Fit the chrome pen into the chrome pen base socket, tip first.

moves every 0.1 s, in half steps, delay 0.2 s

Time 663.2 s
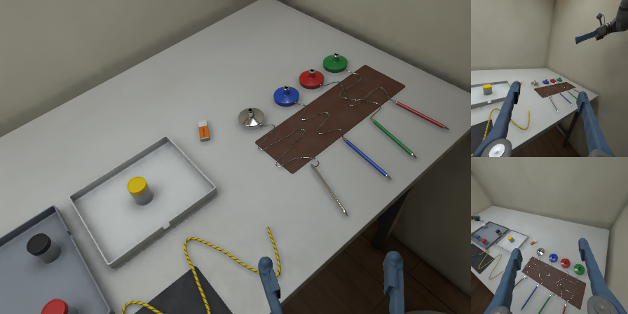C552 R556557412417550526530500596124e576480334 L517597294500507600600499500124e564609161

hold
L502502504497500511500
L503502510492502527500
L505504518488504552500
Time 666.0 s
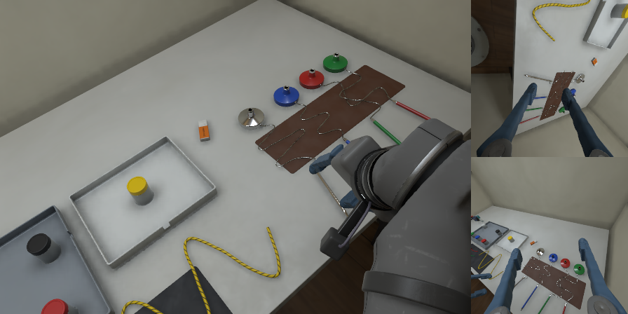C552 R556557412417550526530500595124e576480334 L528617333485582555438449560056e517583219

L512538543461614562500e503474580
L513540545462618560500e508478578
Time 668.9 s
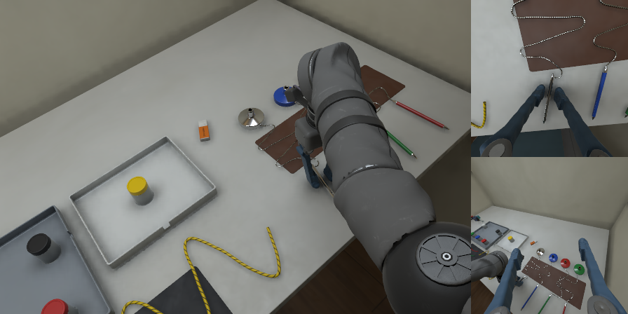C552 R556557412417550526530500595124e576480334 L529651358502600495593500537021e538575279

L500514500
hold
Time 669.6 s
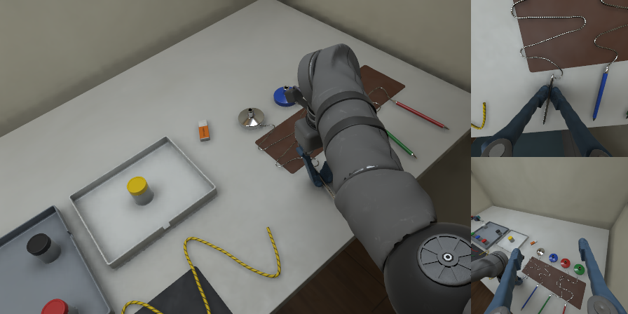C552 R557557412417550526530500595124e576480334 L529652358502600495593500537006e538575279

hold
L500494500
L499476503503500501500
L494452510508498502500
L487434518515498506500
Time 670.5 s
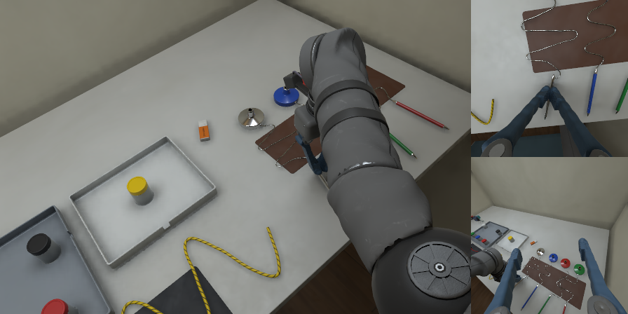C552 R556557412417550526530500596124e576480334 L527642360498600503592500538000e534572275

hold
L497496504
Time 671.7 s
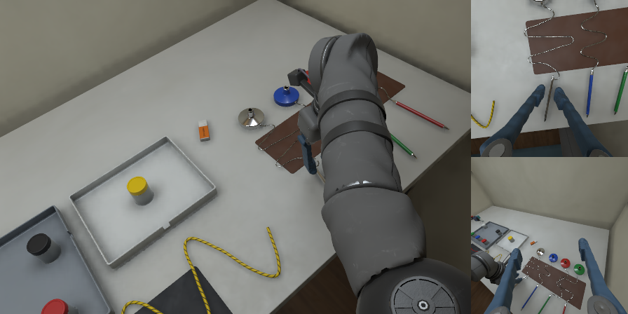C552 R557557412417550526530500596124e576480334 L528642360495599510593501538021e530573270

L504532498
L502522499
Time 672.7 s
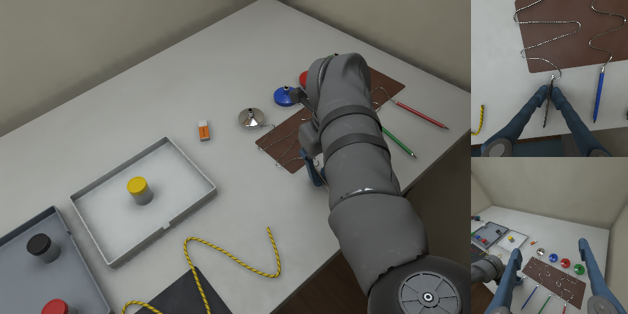C552 R557557412417550526530500596124e576480334 L529652359498600504593500537007e534578272

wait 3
Le496496497
Le491476500
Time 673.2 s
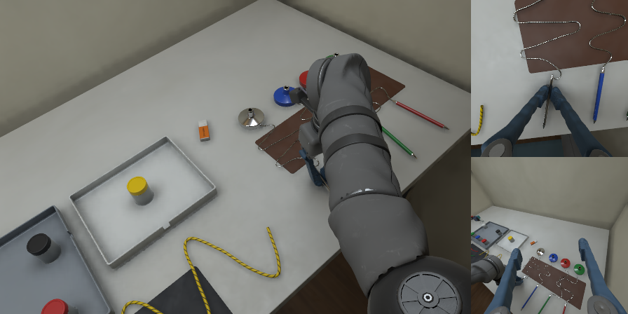C552 R557557412417550526530500596124e576480334 L529652359498600505593500537006e534578272

Le487456505
L500506500e486444508
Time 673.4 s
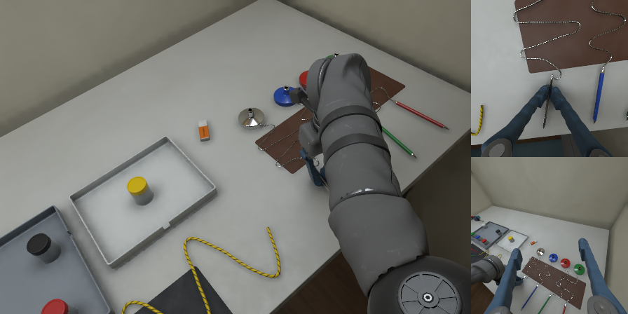C552 R557557412417550526530500596124e576480334 L529652359498600505593500537006e534578272

Le490440510
Le493440513
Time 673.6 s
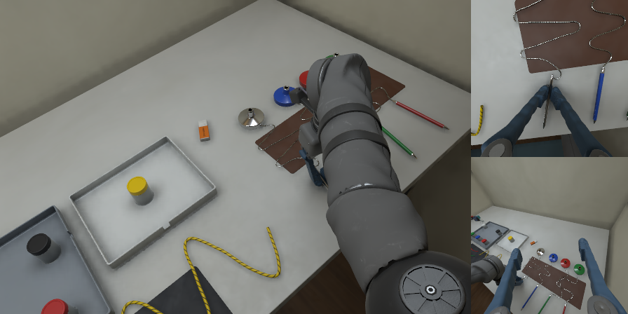C552 R557557412417550526530500595124e576480334 L529652359498600505593500537006e532574273

L500498500e494446510
L498484501501500502500e493456504
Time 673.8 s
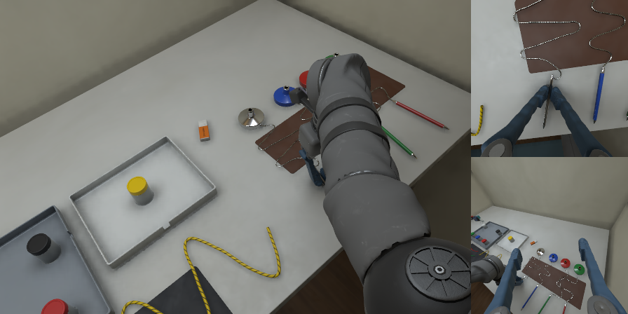C552 R557557412417550526530500595124e576480334 L529652359498600505593500537006e531569274

L494462506505500502500e487460493
L491440512512498505500
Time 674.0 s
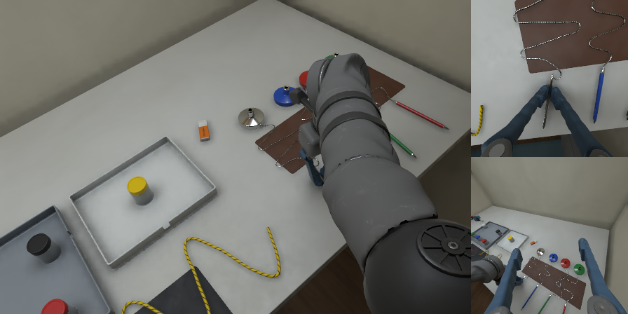C552 R557557412417550526530500595124e576480334 L529652359498600505593500537006e531564275

L481424524521498509500
L475416537530498513500
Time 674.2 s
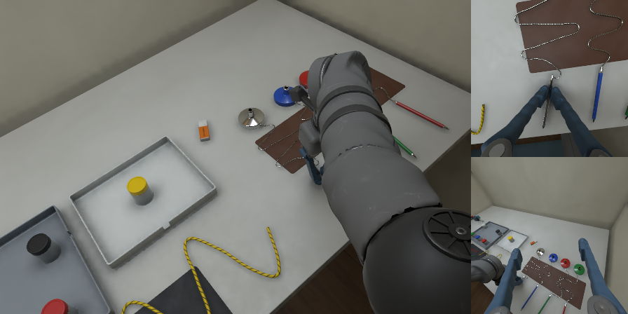C552 R557557412417550526530500595124e576480334 L529650359497600506593500537006e530561275

L466418546536498517500
L463422550542498518500
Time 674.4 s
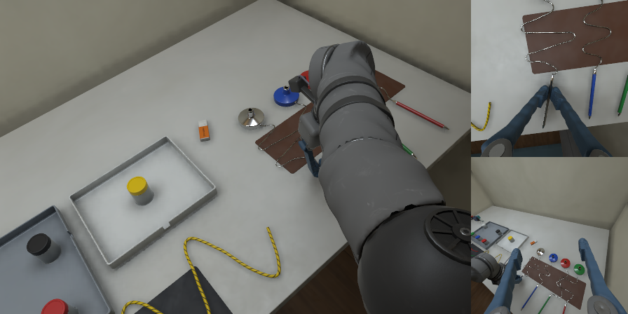C552 R556557412417550526530500596124e576480334 L528643360495599511593500537006e528557273

L462434551542498518500
L463442550545498519500
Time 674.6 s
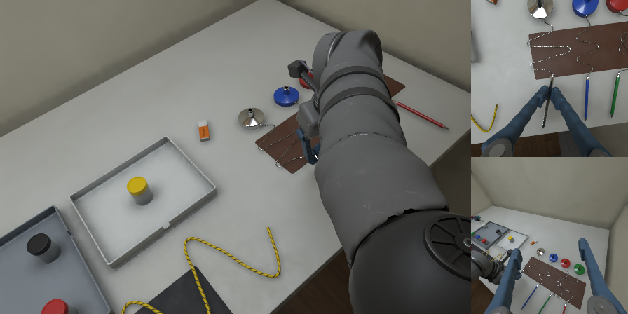C552 R556557412417550526530500596124e576480334 L525636364490597521593501538006e525553269

L463452550545498519500
L463458550545498519500
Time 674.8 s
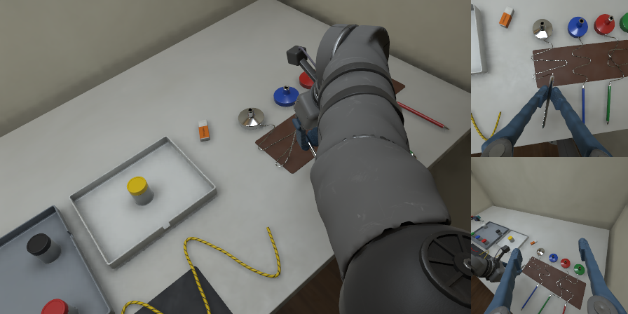C552 R557557412417550526530500596124e576480334 L523632367486595529592502538006e523551266

L463464550543498520500
L463466550543498520500
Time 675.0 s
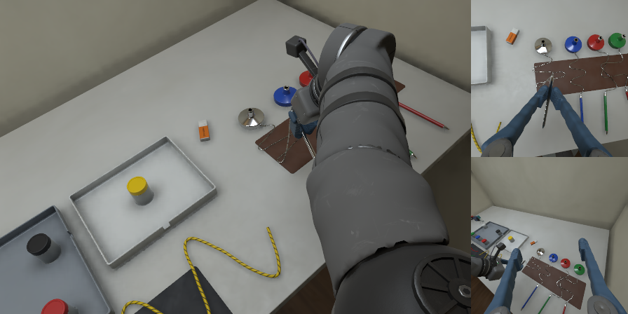C552 R556557412417550526530500596124e576480334 L519626373479588544592502539006e521551263

L463470550543498520500
L465470549545498519500
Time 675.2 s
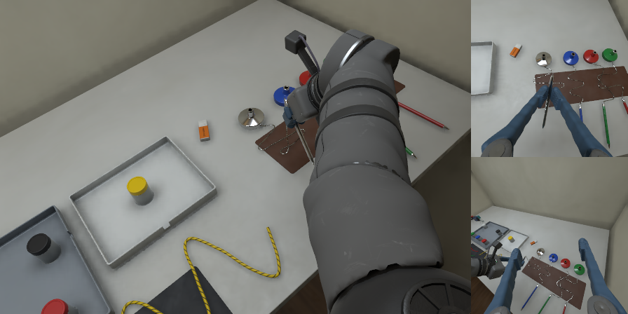C552 R556557412417550526530500596124e576480334 L516623376476582552592502540006e520552261

L464474547545498519500
L464474547545496519500
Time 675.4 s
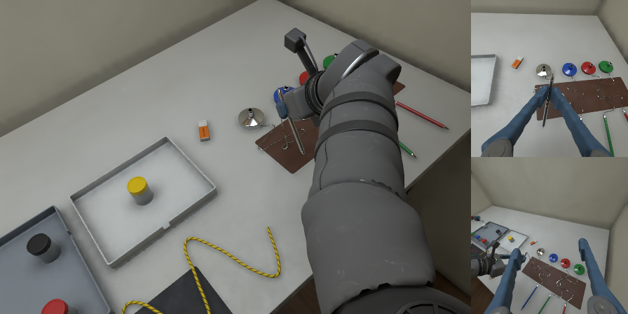C552 R557557412417550526530500596124e576480334 L512620381469571563591503541006e520555259

L462478548545496519500
L462478548545496519500
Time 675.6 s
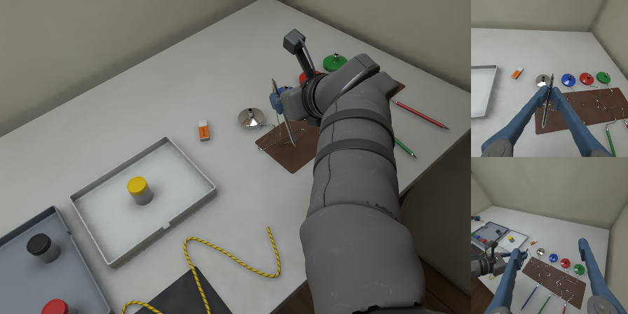C552 R557557412417550526530500596124e576480334 L509617385466561571591502542006e520561257

L464482547546498521500
L463484545546498521500
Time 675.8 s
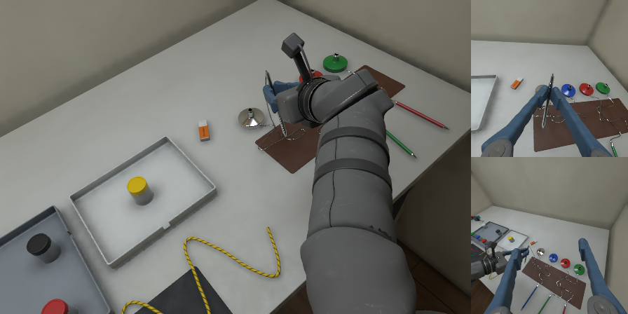C552 R556557412417550526530500596124e576480334 L506615389462550578590502543006e521567257

L465490544543496520500
L466496542542496518500
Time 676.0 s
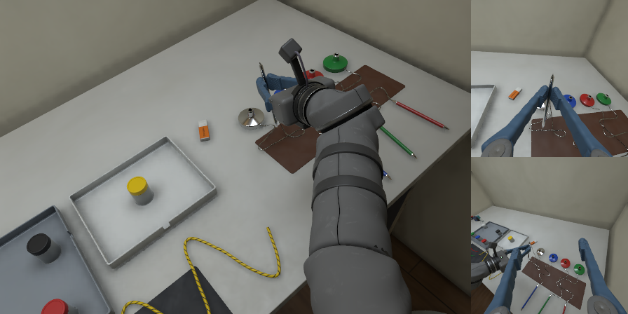C552 R556557412417550526530500596124e576480334 L503613393459537583590501544006e523575257

L470506537539496517500
L472516529534496516500e586590537
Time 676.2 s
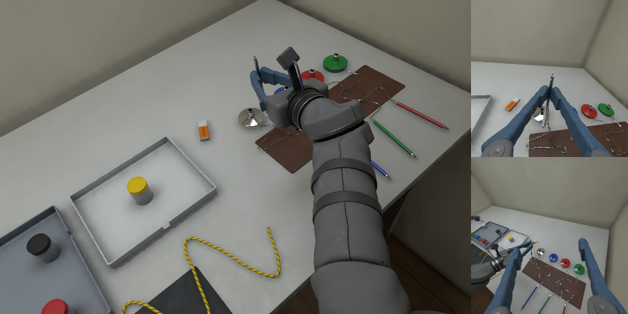C552 R556557412417550526530500595124e576480334 L501612396457527586590501544006e527584258

L478522523526498513500e578564539
L485520518519498510500e559536536
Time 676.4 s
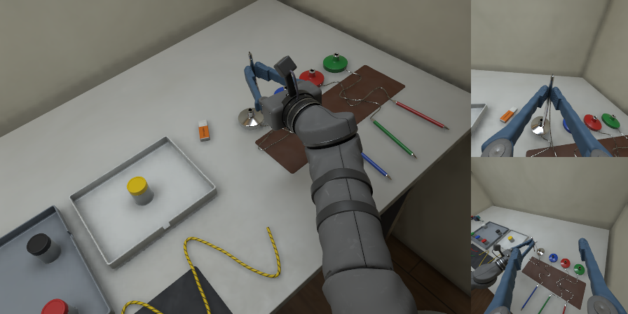C552 R556557412417550526530500595124e576480334 L498611400455515588589500545006e533593260

L492518514513498507500e540516531
L497510506509498504500e522506520
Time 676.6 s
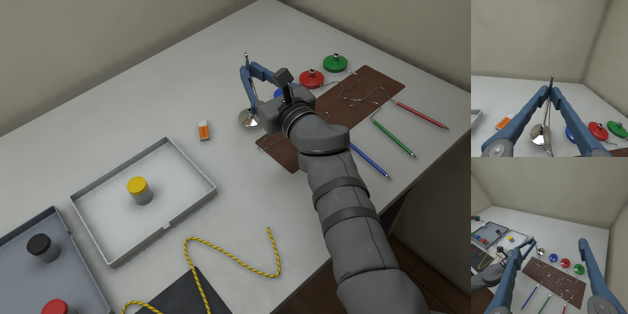C552 R556557412417550526530500595124e576480334 L495613403454502589589500546006e540599264

hold
hold
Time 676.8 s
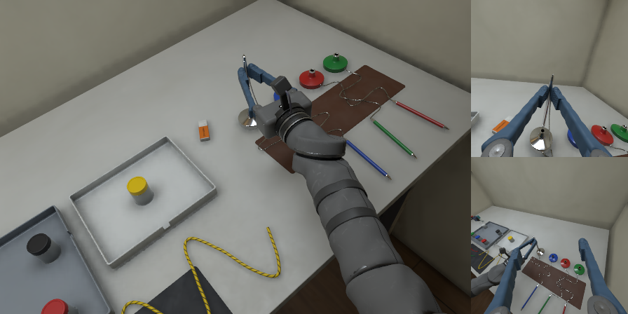C552 R556557412417550526530500595124e576480334 L494615405454498589589499546006e544601267

hold
hold
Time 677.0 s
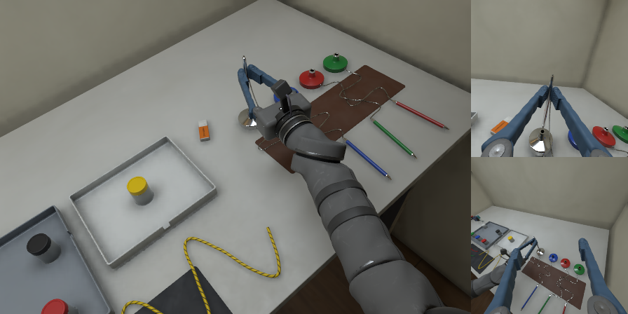C552 R557557412417550526530500595124e576480334 L494615405454495589589499546006e545601268

hold
hold
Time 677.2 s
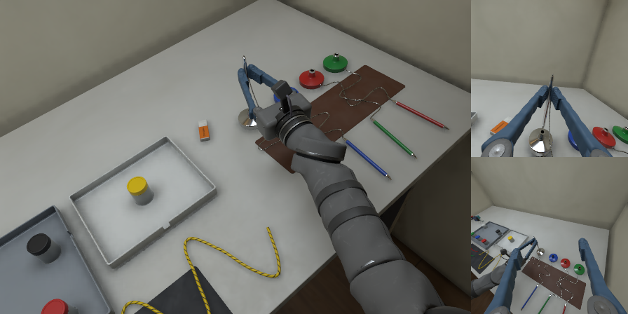C552 R557557412417550526530500595124e576480334 L494615405454495588589499546006e545601268

hold
hold
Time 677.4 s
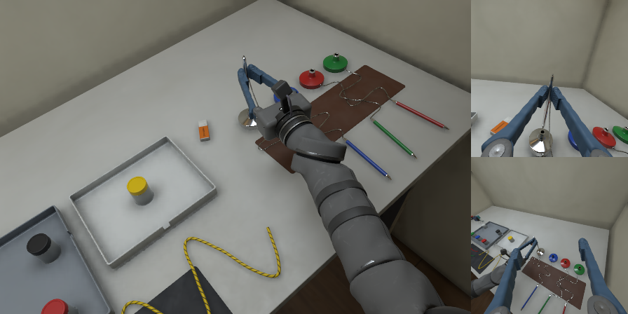C552 R557557412417550526530500596124e576480334 L494615405453495588589499547006e545601268

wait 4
Le489486501
Le483478502
L498502501
L499508503
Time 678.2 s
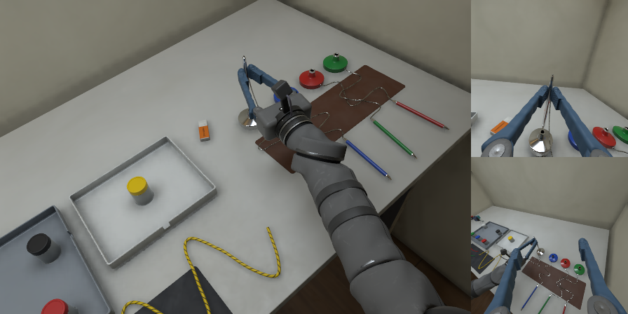C552 R557557412417550526530500596124e576480334 L494615405453495588589499547006e545601268

L498512505
L500514504
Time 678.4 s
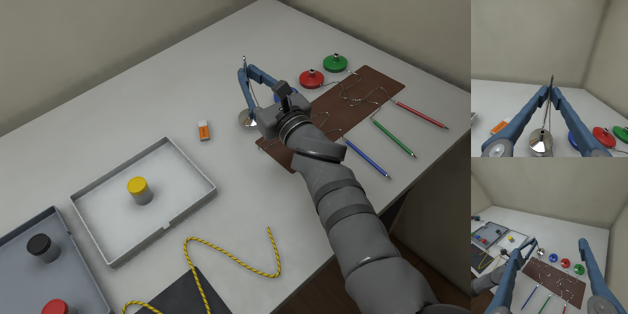C552 R556557412417550526530500595124e576480334 L494615405453495588588499547006e543599268

L499514503502500499500
L500514500
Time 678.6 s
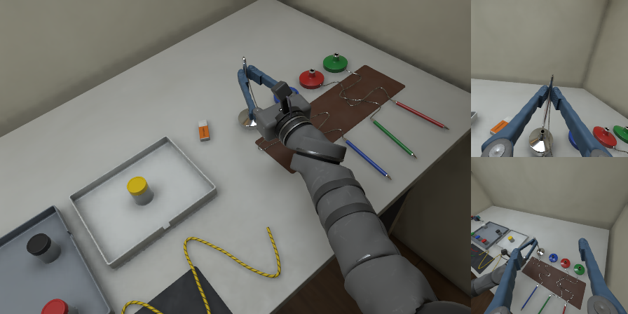C552 R556557412417550526530500595124e576480334 L494616405453495588588499547006e544598269

L500514500
L500514500
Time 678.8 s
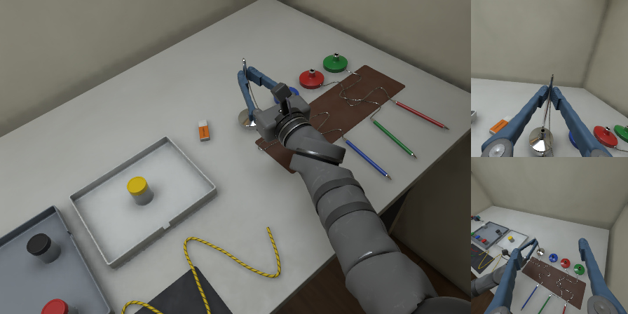C552 R557557412417550526530500595124e576480334 L494617405453495588588499547006e544598270

L500514500
L500514500
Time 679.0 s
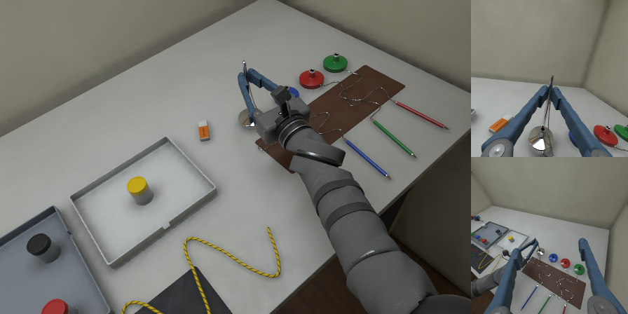C552 R556557412417550526530500595124e576480334 L494618405453495588589499547006e545598270

L500516500
L500514500
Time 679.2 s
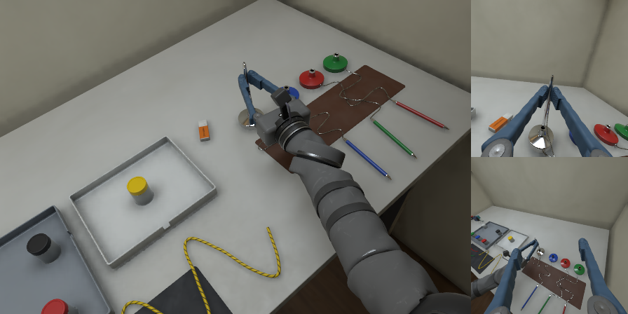C552 R556557412417550526530500595124e576480334 L494620405454495588589499546006e545598271

L500516500
L500514500
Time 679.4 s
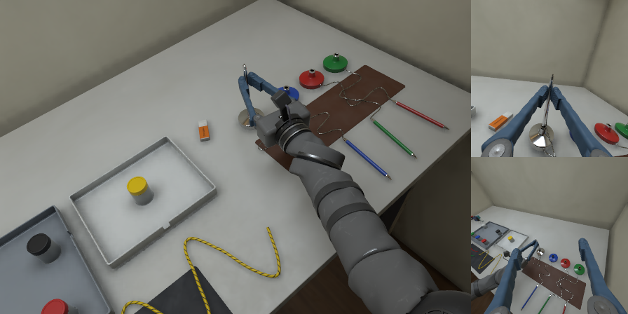C552 R556557412417550526530500596124e576480334 L494621405454495588589499546006e546598271

L500514500
L498514501
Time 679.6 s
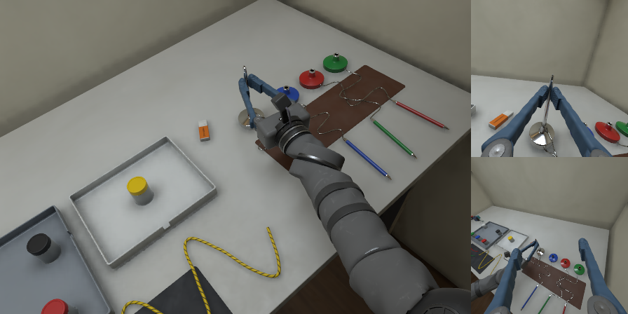C552 R556557412417550526530500595124e576480334 L494622405453495588589499547006e546598272

L500514500
L500512500
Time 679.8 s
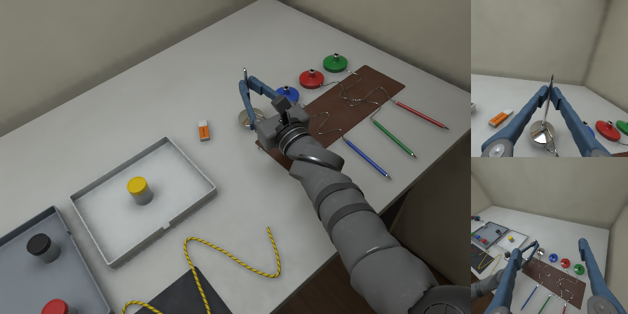C552 R557557412417550526530500595124e576480334 L494623405453495588589499547006e547598273

L500510500
hold
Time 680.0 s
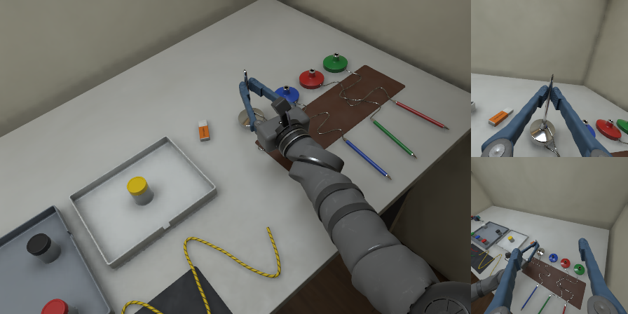C552 R557557412417550526530500595124e576480334 L494625405454495588589499546006e548598274

hold
hold
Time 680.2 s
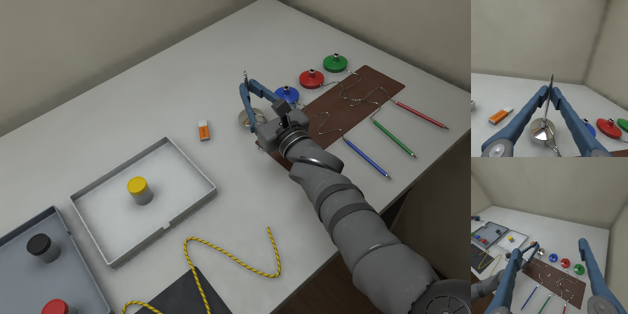C552 R556557412417550526530500595124e576480334 L494625405454494588589499546006e548598274

L500504500499500498531
hold
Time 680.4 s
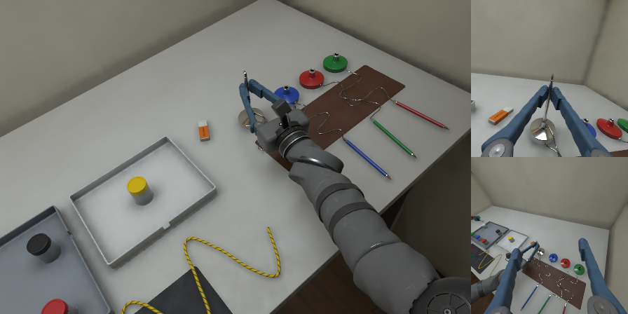C552 R557557412417550526530500595124e576480334 L494625406453494588589499547006e548598274

hold
hold
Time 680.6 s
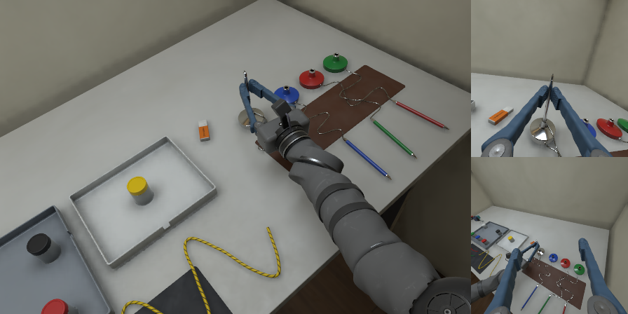C552 R557557412417550526530500596124e576480334 L494625406453494588589499547006e548598274

hold
hold
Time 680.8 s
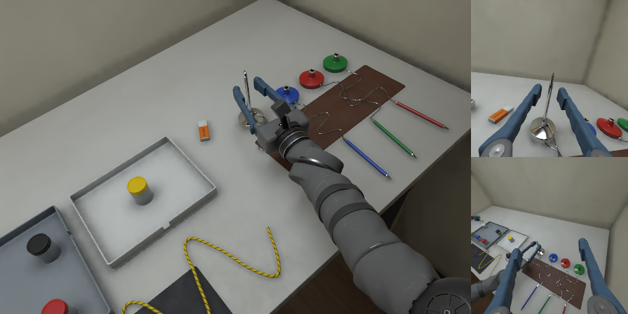C552 R556557412417550526530500596124e576480334 L494626405453495588588498547037e548598274

L501500497500500500537
L504500491
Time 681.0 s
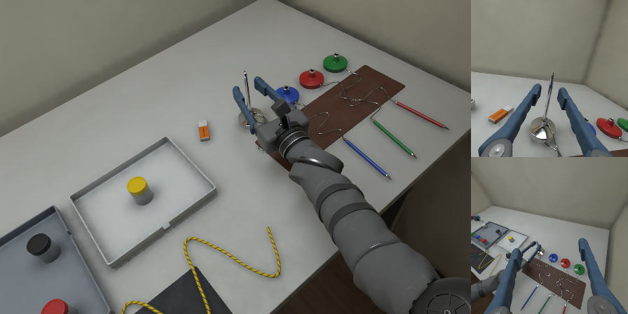C552 R556557412417550526530500596124e576480334 L494626405453495588588498547037e548598274

L509500479500500500540e477516462
L517492464500500500538
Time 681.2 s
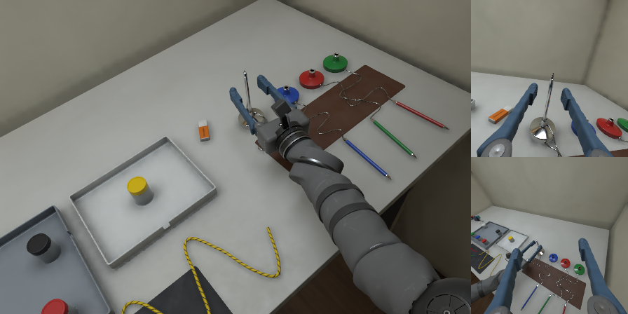C552 R557557412417550526530500596124e576480334 L494626405453495588589498547066e548598274

L526482452500500500534
L532468442
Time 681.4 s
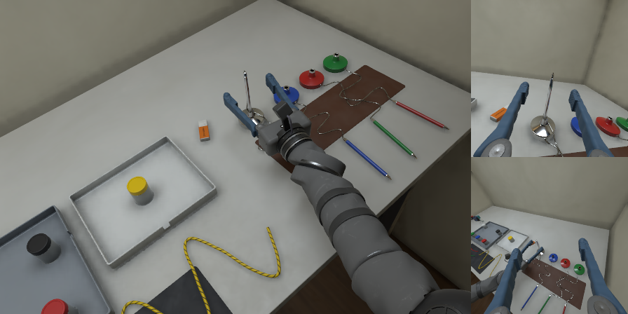C552 R557557412417550526530500596124e576480334 L494626404453495588588498547100e547599272

L533454439501502502500
L530446442
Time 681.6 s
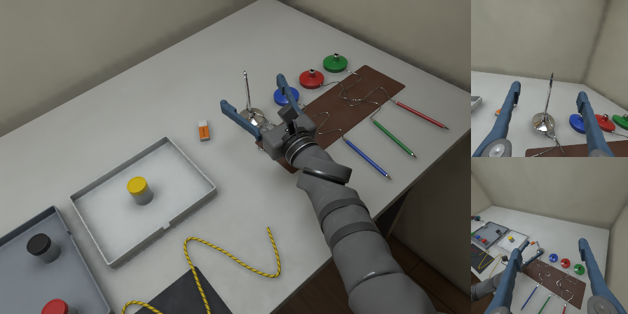C552 R556557412417550526530500596124e576480334 L497624399453496588588498547124e544602265

L524444453
L518460470
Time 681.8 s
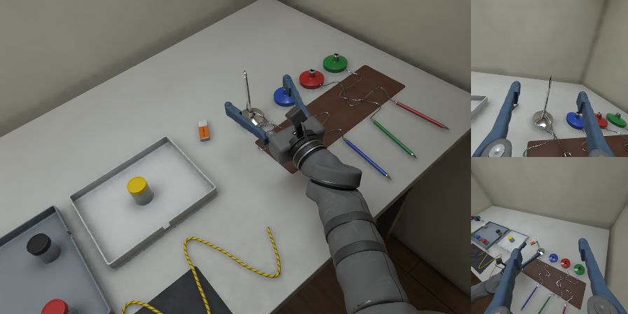C552 R556557412417550526530500596124e576480334 L500621394453495588588498547124e541606257

hold
hold
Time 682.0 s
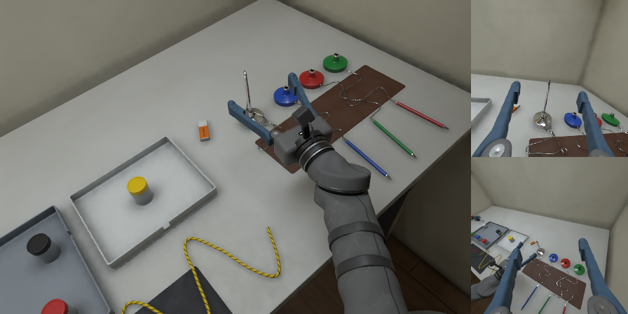C552 R556557412417550526529500596124e576480334 L502616390454495588589498546124e538606251

L500498500
hold
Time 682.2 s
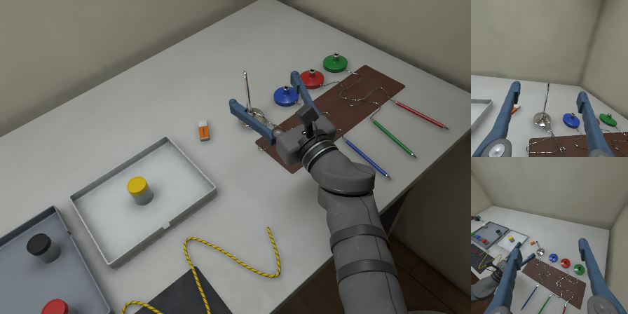C552 R556557412417550526530500596124e576480334 L502615389454495589589498546124e537606248

hold
hold
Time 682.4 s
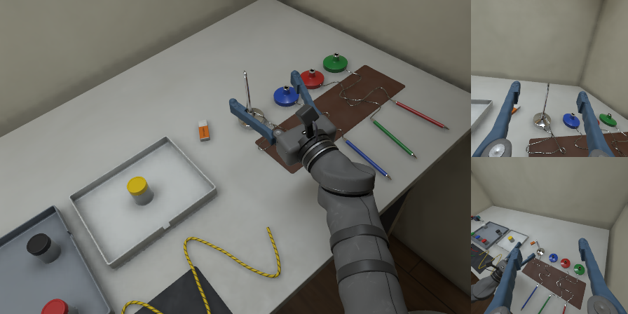C552 R556557412417550526530500596124e576480334 L502614389454495589589499546124e537606248

hold
hold
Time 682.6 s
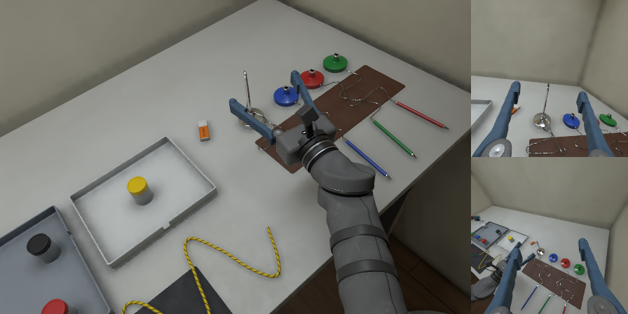C552 R557557412417550526530500596124e576480334 L502614389454495589589499546124e537606248

hold
hold
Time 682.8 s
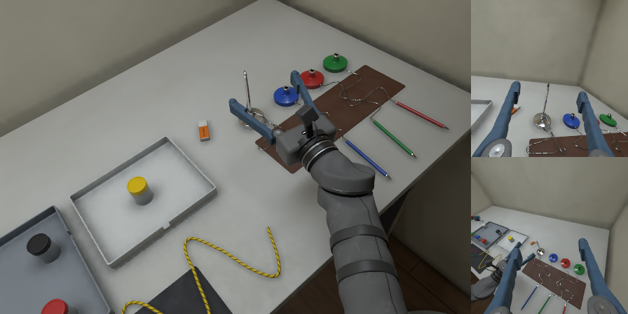C552 R557557412417550526530500596124e576480334 L502614389454495589589499546124e537606248

hold
hold
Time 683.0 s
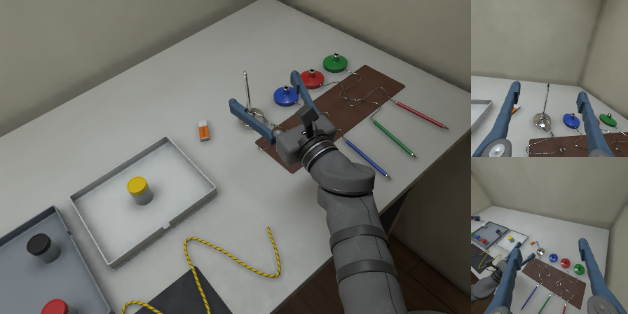C552 R556557412417550526530500596124e576480334 L502614389454495589589499546124e537606248

done
